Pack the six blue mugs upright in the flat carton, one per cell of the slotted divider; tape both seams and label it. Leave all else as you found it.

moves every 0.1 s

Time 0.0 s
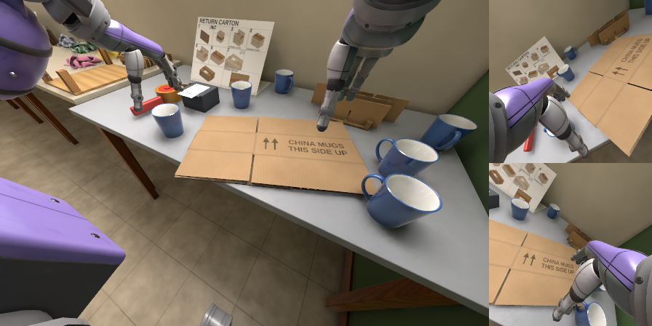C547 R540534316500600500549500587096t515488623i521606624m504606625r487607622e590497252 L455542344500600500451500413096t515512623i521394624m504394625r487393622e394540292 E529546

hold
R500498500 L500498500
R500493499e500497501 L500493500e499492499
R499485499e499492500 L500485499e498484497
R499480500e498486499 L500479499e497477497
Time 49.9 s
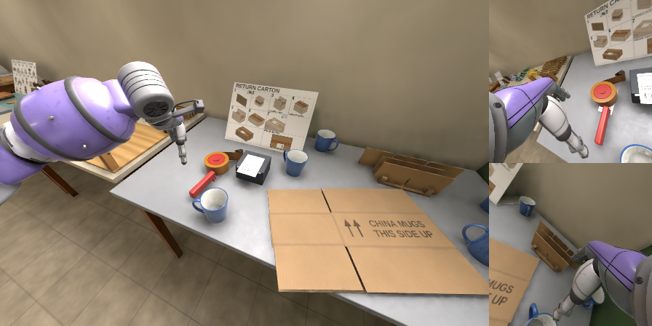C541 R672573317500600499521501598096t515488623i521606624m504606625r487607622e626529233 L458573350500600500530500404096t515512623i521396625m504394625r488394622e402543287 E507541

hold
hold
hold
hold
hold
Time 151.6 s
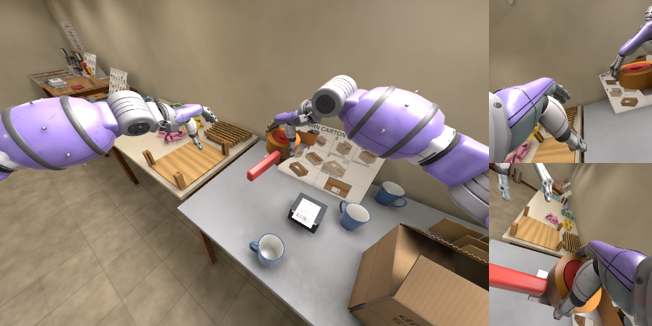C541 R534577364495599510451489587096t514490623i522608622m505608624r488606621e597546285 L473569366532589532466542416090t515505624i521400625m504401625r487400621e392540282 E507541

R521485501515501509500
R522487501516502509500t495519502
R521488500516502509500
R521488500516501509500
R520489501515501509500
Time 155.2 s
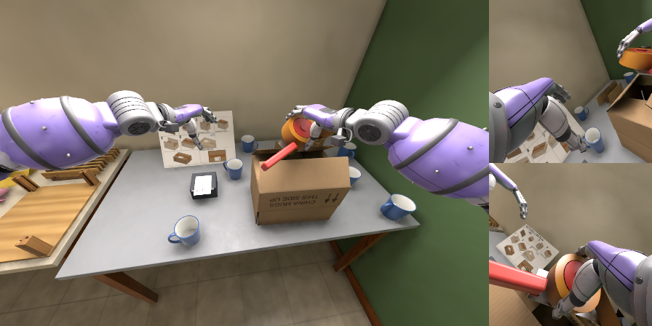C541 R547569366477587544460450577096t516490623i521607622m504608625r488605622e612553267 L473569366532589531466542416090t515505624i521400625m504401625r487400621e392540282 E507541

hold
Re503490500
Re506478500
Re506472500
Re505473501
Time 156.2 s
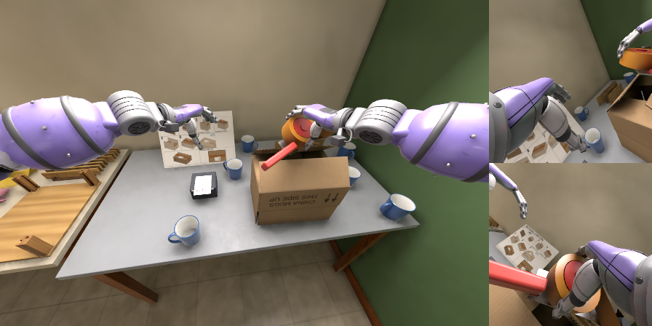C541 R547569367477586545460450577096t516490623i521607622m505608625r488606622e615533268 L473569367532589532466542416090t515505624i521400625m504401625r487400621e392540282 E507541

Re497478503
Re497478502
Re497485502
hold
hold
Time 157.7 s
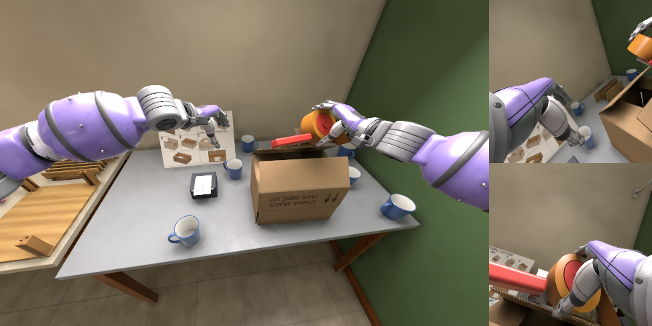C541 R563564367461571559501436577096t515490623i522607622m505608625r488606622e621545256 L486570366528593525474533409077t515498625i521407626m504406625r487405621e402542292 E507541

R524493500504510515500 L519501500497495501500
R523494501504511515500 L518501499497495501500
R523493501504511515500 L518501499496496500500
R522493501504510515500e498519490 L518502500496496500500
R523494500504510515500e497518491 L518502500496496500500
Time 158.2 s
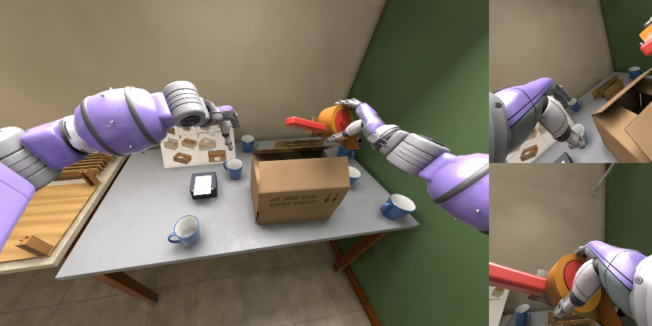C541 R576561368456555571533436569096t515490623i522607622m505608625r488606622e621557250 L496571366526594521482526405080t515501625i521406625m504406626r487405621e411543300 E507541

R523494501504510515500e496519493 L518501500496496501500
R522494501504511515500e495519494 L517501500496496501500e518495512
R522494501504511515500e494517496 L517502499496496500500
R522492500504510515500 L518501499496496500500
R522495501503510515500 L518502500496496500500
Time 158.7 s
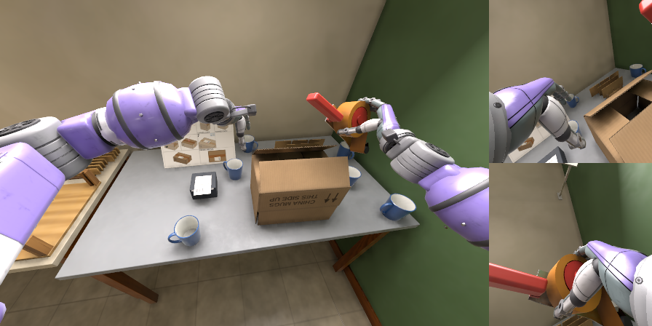C541 R588557369458537583562445556096t514490623i522607622m504608625r488606622e618566246 L505572366524596515489518402080t515501625i521406625m504406626r487405621e421542306 E507541

R522494501504511515500t496519502r501489503 L518501500496495501500
R521494501504511514500 L518501500496495501500
R521494501504510514500 L518501499496496500500
R521494501503510515500 L518502499496496500500
R521494501503510515500e492510505 L518501500496496500500
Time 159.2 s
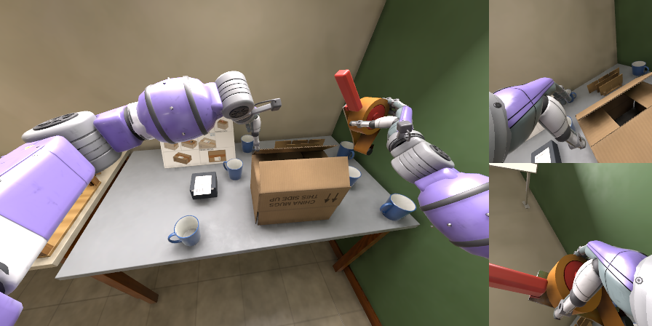C541 R600554370467521592584463538096t514490623i522606622m504608625r487606622e613574247 L515573365522597510497510401080t515501625i521406625m504406626r487405621e433542310 E507541

R521493501504511515500e492509506 L518501500497496500500
R521494501504511515500 L518501500497496500500
R521493501504510515500t498519502i498482505 L517501500496496501500
R521494501504510515500 L517501500496496501500
R520496501503510514500 L517503499496496500500
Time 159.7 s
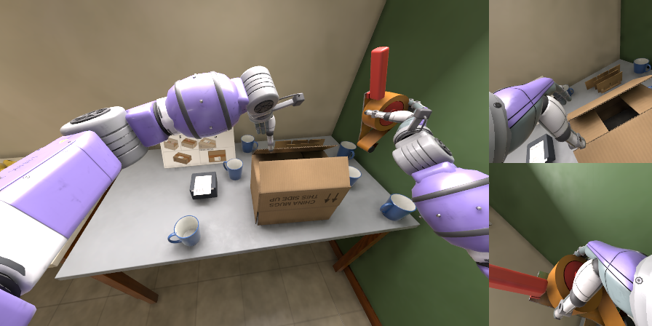C541 R613550371482506598597487519096t514490623i521608622m504608625r487606622e608578251 L524574365521598504505503400080t515501625i521406625m504406626r487405621e445541313 E507541

R515507501502508512500 L514508499497497500500
R508519501502506510500e488512503 L510515500498498500500e511503501
R501536500501503508500e486517497 L505523500e505508499
R496545500500501506500e483520493 L501528500e500513498
R495546500500500505500e477525494 L499530500e499515498
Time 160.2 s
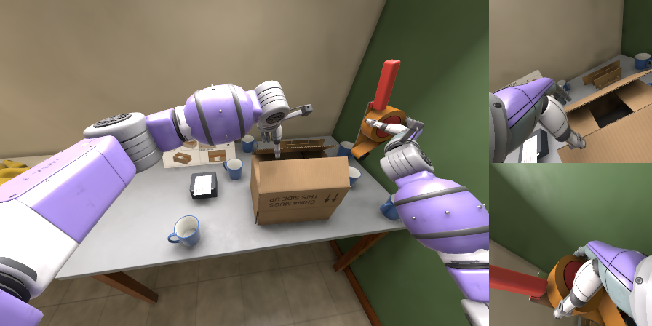C541 R617564371490502599599504510096t514490623i521608622m504608625r487606622e601586251 L529583365521598501508500400080t515501625i521406625m504406626r487405621e450544313 E507541

R495541499500500504500e475524495 L499530500e499515498
R495535499500500503500e475521496 L499527500
R495529499500500503500e475517498 L500526499
R495528499e475516499 L500528499t500497500i500501500r500504500
R496527500500501502500e475515500 L500528499t500492501i500504501m500502500r500505500
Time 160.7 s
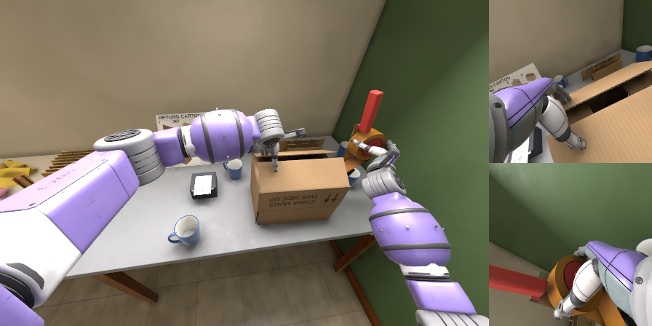C541 R614583371489501599599509510096t514490623i521608622m504608625r487606622e588597249 L529597365521598502508500400081t515502625i521406625m504405625r487406621e450551312 E507541

R496528500499501503500e477513500 L499531499t500493501m500503500
R496524500e479510500 L499529500t500493500i500504500r500497500
R497515500500500501500t499519501i498479504m501482501r503489502 L500521499
R499506501 L500512499t499499500i500499500
Lt499501500m500498501
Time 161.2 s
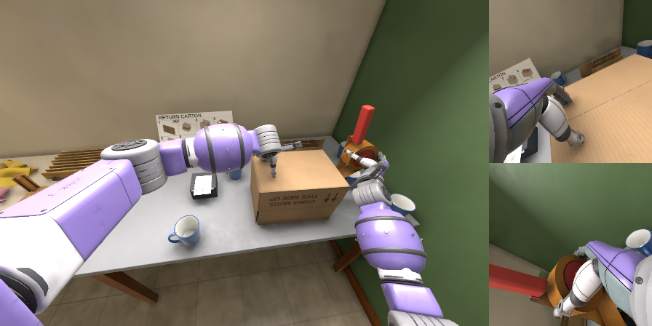C541 R613593371490502599599512510096t515492623i521607622m504608625r487606622e579601250 L529606366521598503508501400070t516494625i521410626m504408624r488407621e450555311 E507541

Lt499503500i500497500
Lt499504500
hold
Lt499504500
R501497502 Lt499505500i500499500m499497501
hold
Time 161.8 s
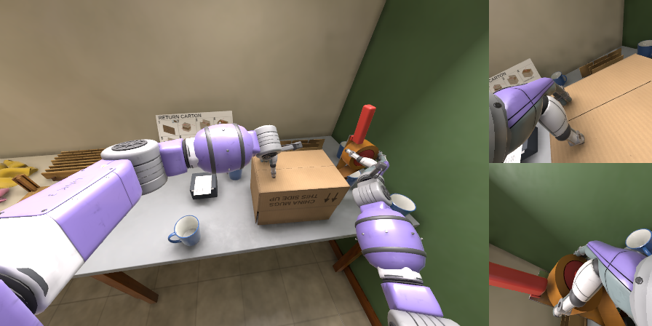C541 R613593371490502599599512510096t516492623i521608622m504608625r487607622e579601250 L529606366521598503508501400072t516495625i521407626m505409624r488407621e450555311 E507541

Rt496518501i499479505
hold
Lt500504499
R496499501
R489499501501499501500
R487499501
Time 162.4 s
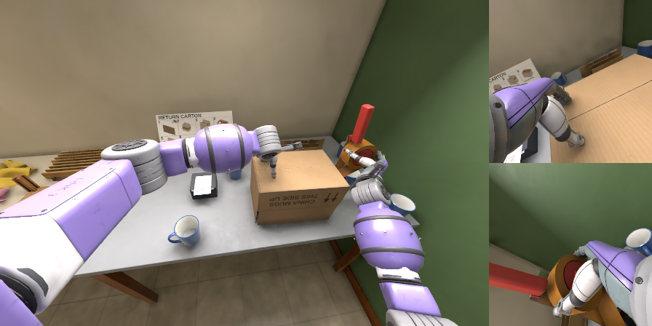C541 R612593372490502599599512510096t516492623i521608622m504608625r487607622e578602250 L529606366521598503508501400074t515497625i521407626m504409624r488406621e450555311 E507541

R492499501
hold
R499500501500500501500
hold
hold
R497499501
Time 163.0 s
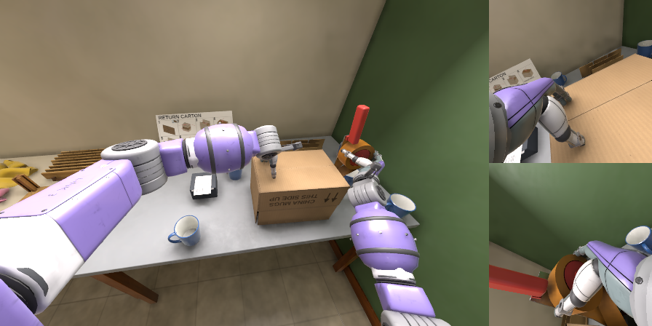C541 R609593372490501599599513510096t514492623i522608622m505609625r487608621e577602250 L529606366521598503508501400075t516497625i521407626m504409624r488406621e450555311 E507541

R495499500
hold
hold
hold
R497500501t502517501m499480502
R495500501
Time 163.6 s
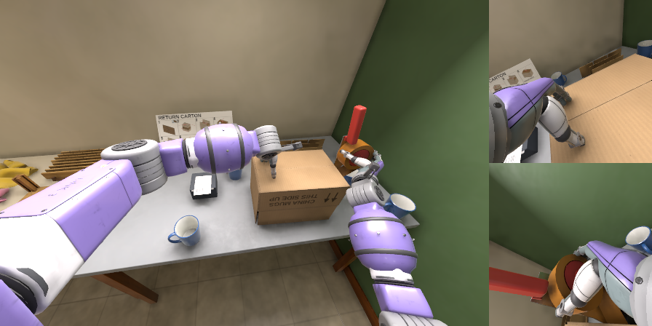C541 R608593371490501599599512510096t512493623i522608622m505609625r488608621e576603249 L529606366521598503508501400075t516497625i521407626m504409624r488406621e450555311 E507541

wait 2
Rt504517502i496478505r501487503
hold
Rt505517502
hold
R497499501
R497495501t506517502r501488503
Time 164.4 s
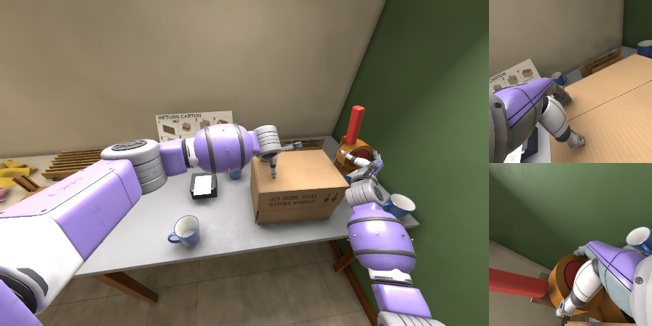C541 R608593371490501599599511510096t511493623i522608622m505609625r488608621e575603249 L529606366521598503508501400075t515498625i521407626m504409624r488406621e450555311 E507541

R496490501
R496486501
R496484502500499502500
R496484502t507517502i496478505
R496483501e509496502
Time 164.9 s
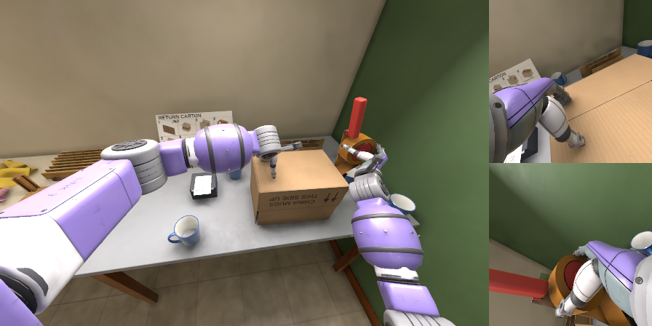C541 R607585371490501599599510510096t512493623i522608622m504609625r488608621e578602250 L529606366521598503508501400075t515498625i521407626m504409624r488406621e450555311 E507541

R496483501500500502500e509496502
R495483501500500500500
R495483501501499498500t507518502i496478505
R494482501501499497500
R490484501501500496500
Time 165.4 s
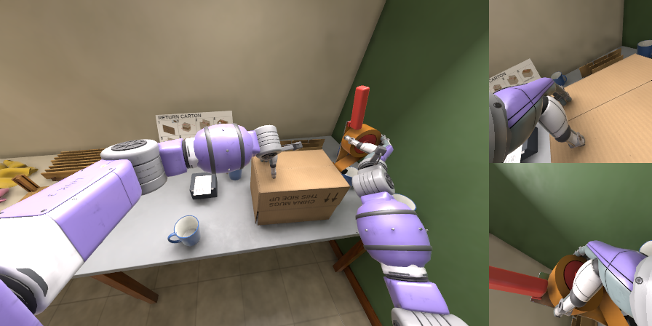C541 R606577371489501599599503511096t515492623i521608622m504609625r487607621e581600251 L529606366521598503508501400075t515498625i521407626m504409624r488406621e450555311 E507541

R486488500501500496500
R484491500500500495500
R484493499500500495500t499518501i498477505m501482501r503490502
R485495499501500495500t497518501i499477505e495502499
R484499500501500496500e494502499
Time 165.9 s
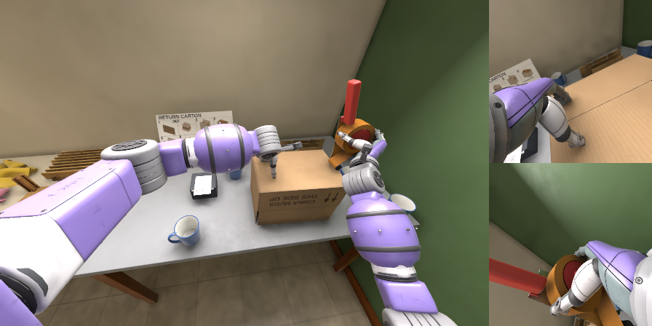C541 R597573370490501599599492510096t521492624i519608622m503608625r486605622e578601251 L529606366521598503508501400075t516498625i521407626m504409624r488406621e450556311 E507541

R487504500t495518501
R491508500t494518501i500477505
R496506500t493518501m502482501
R499504501
Rt491518501
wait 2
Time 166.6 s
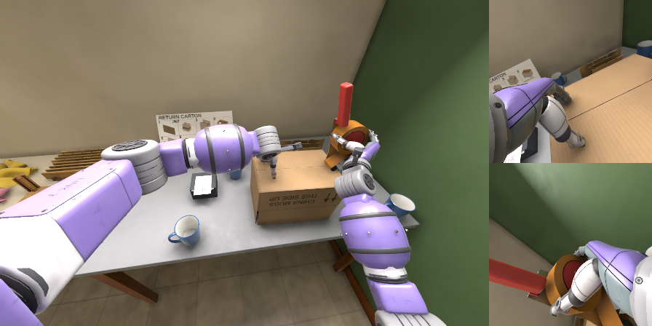C541 R594574370490501599599492510096t520492623i521608622m504608625r487605622e575603251 L529606366521598504508502400076t516499625i521407626m504408624r488405621e450556311 E507541

R500504501t490519501i499477505r503491502
hold
R500505502t489519501m501482501
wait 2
Rt488519501i500477505m501482501r503491502
R498504501 Lt500495500i500506500m500504501r500511500
R486504500 Lt500483500i500512500m500507501
R472505499t487519501m501483501 L500508500t501469497i500519499m500511500
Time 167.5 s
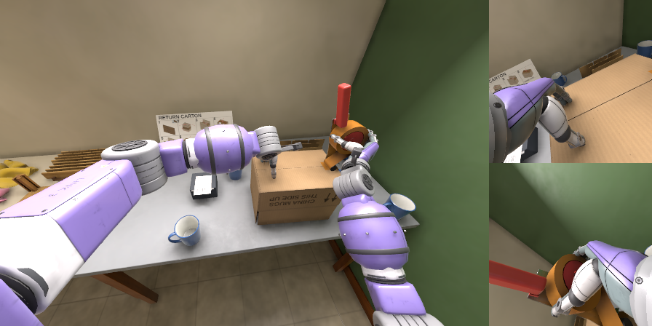C541 R591574370490501599599492510096t518491623i523608622m506608625r489606622e573603251 L529606366521598504508502400070t516496625i521413626m505409624r488412621e450556311 E507541

R464505499e482506499 Lt502461494i500520498m500513500
R462504499e493502500 L500508499t502466491i500520496m500518499r499506501
R464504498e501499501 L498504498t502476491i500518495m500521498r499509501
R468505498e499500501 L492499498t501486494i500515496m499521498r499511501
R477505499 L486492498t500493498i500510498m500514499
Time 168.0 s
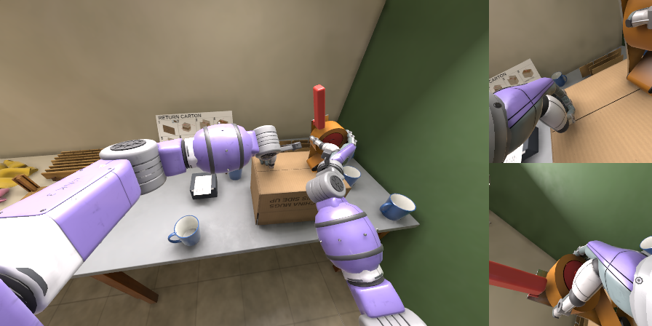C541 R575574368490500599599491510096t516491623i523607622m507608625r490606622e569604251 L528606366520598503508502400001t518451616i521440621m505430623r488421621e449555311 E507541

L490492499499499499500t497525509i500490504m499498503r500507500
L497495500
Lm500493502
R501500501500500500500t492519501m498482501 L501500500500500500500
R500500500500500500500
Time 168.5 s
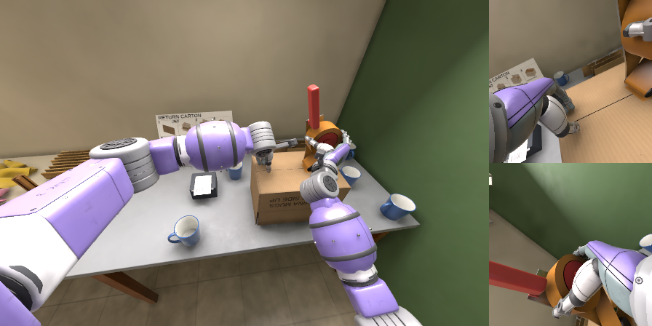C541 R570574368490500599599492510096t516491623i523607622m506608625r489606622e567604251 L525603365521598503509501400029t515475624i521431625m504431625r488430622e446554311 E507541

hold
hold
hold
R491505499499500499500 L485484499500500501500
R482508498 L471467497501500502500
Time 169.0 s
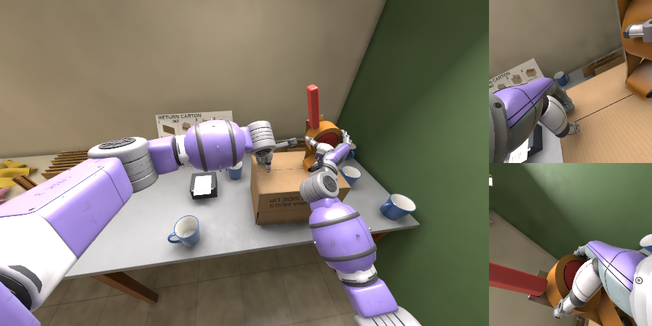C541 R569574368490500599599492510096t515491623i522607622m506608625r489606622e566605251 L523601364521598503509501400030t515475624i521431625m504431625r488430622e444553311 E507541

R475508497498500499500 L466456495503500503500
R473508497t494519501r501490503 L470455492505500503500e473476499
R473507498 L475452492507500505500
R472507499e485502501 L476451491508499506500
R471506499 L476450491508499505500
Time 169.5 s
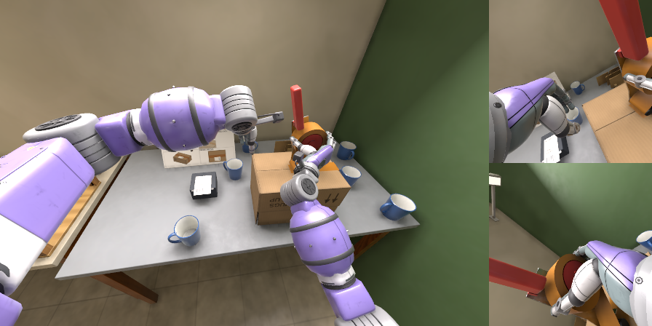C541 R556575366490501599599491510096t520491623i523608622m506608625r489606622e558606252 L508576361514598514509513401030t515475624i521431625m504431625r488430622e430541310 E507541

R471506498 L477451491508499505500
R469506498 L481450492509500505500
R466506498e482500502 L488448492510500505500e494472497
R461506498e491497508 L498449494511499504500e502471500
R456506497e496494514 L507447495512500502500e510472502
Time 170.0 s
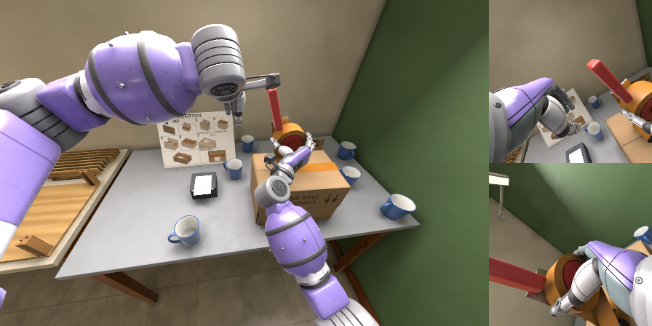C541 R541575365490501599599491510096t520491623i523608622m506608625r489606622e549605254 L499551357507595530508529405030t515475624i521431625m504431625r488430622e425527308 E507541

R456506497t488519501i499477505e495492516 L513449496512500502500e515475503
R455506497e494490519 L518450497512500502500e520474503
R460505497499500498500e495490519 L531463501508500501500
R467504498500500495500i500477505m499483501r502492502e496491516 L543479506502500500500
R477503499500500494500e499491514 L549497511496500500500
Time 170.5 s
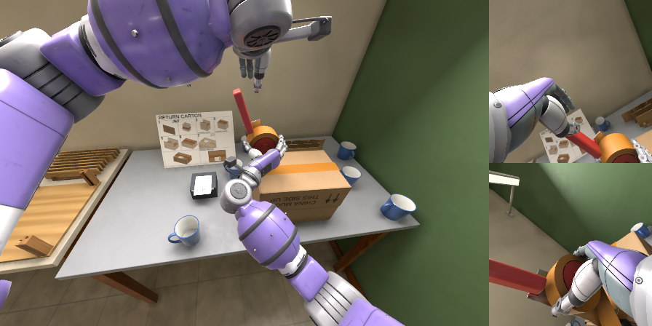C541 R517576363491502600599489510096t516491623i522607622m505608625r488606622e546601263 L513527357504589546508545411030t515475624i521431625m504431625r488430622e440516311 E507541

R483495500501499494500t490519501r502490502e503490514 L549508511491500500500
R486498499500499494500e503492511 L536519508486500502500
R487500499500499493500t497518501i497483503r502486503e501494509 L521524506483500503500
R488500499501500494500e501495508 L510525505481500503500
R489500499501500494500t501518501e500494507 L506526504481500503500
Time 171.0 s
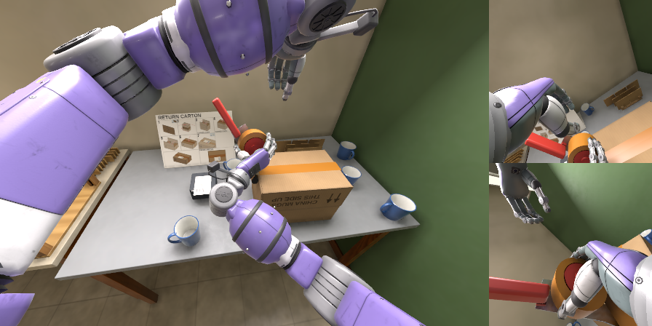C541 R509575362490501600597477510096t508492623i523603624m504606625r488608621e547597269 L529535360500598521507521402030t515475624i521431625m504431625r488430622e459516312 E507541

R491501499500500495500e500495506 L506527504481499503500
R491500499500500495500t502517502e500494507 L507526503481499503500
R491503499500499495500e500495507 L506527503481500503500
R490501499500499494500t502517501i497483503r502486503e499494507 L506527503482500503500
R489503499500500493500e498494507 L505534503482500503500
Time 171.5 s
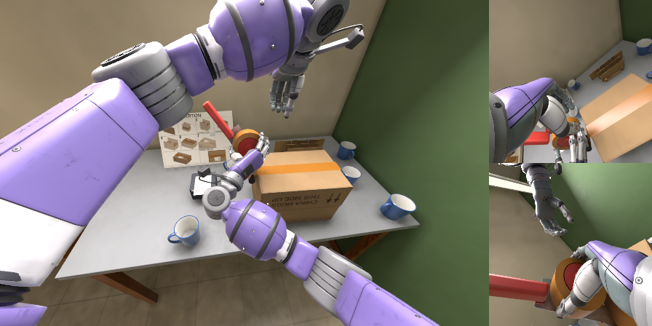C541 R504576362490502599594467510096t511492623i523604624m504606625r487608621e547594272 L532550361494599486507486401030t515475624i521431625m504431625r488430622e471520311 E507541

R488505499501500492500e496494507 L505541503485500503500e521510497
R487508499501500490500t501517501e497493508 L503548502491500501500e508513500
R486510498501500489500e498491509 L501551501e496521503
R486512498501500488500e497491510 L499556500500499500500e492529505
R488512499501500488500e496492509 L499555500e493530503
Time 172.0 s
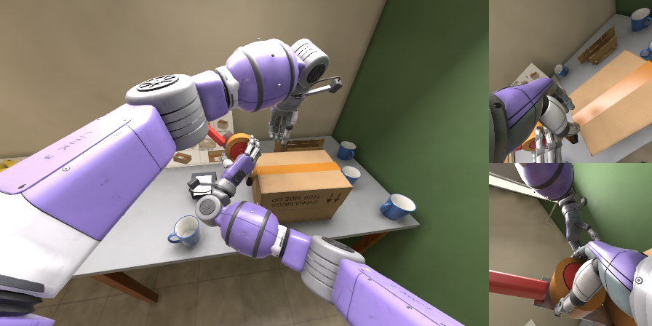C541 R497581361491502600586450509096t515493624i522604623m504606625r487607621e545590277 L533575361492595471508472404030t515475624i521431625m504431625r488430622e475529312 E507541

R490511500500500489500e495495505 L500555499e496530501
R491508499500500491500t499517501i497482504e494497501 L500556499e498530499
R494506499500499495500 L500556499e501529497
L500551500e503526496
R500500500500500500500 L500533500
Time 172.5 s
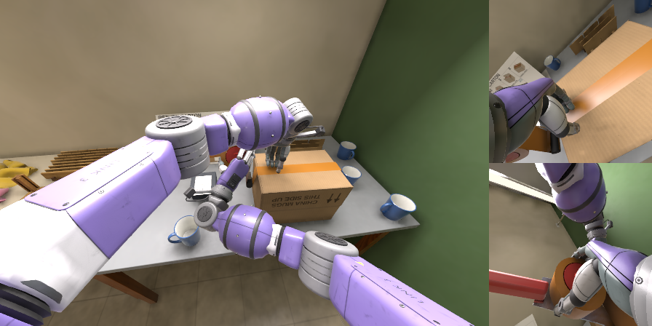C541 R494585361491502600579439509096t515493624i522605623m504606625r486607621e543588278 L533604361492595471509472404030t515475624i521431625m504431625r488430622e475545311 E507541

hold
L500507498i501494501
Li501493502
Li501492502m499497501
Li501490503
R501500500 Li501489503m499496502
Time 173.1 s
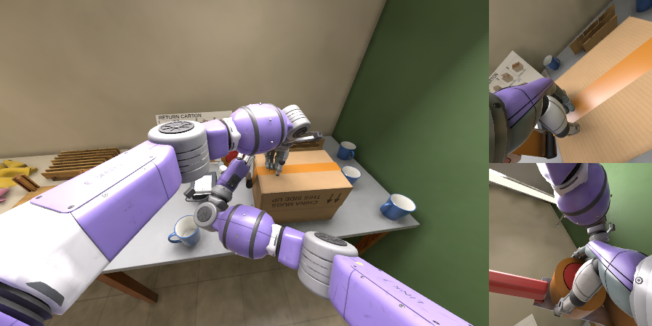C541 R494585361491502600579439509096t515493624i522605623m504606625r486607621e543588278 L533606362492596473509474404026t515476624i520436624m504433624r488430622e475546311 E507541

Li502488503m500496502
Li502487503m500495502
Li502486502
Li502485502
Li502485502
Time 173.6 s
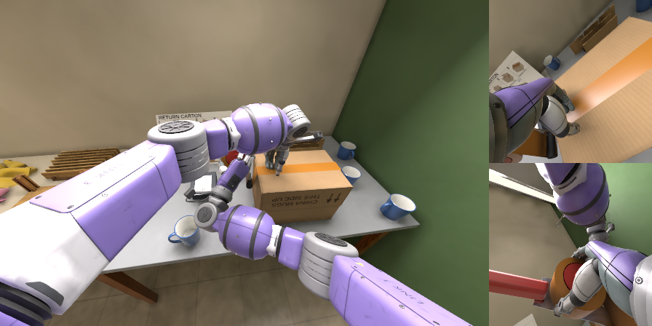C541 R494585361491502600579439509096t515493624i522605623m504606625r486607621e543589278 L533605362492596473509474404028t515476624i521434624m504431625r488430622e475546311 E507541

Li502485502m500496502
Li502484502
R502499501502499500500 Lm500496502
R506497500506496500500 Li502484503
R510496501509494500500 Li502484503
R512496501510493500500 Li502483502
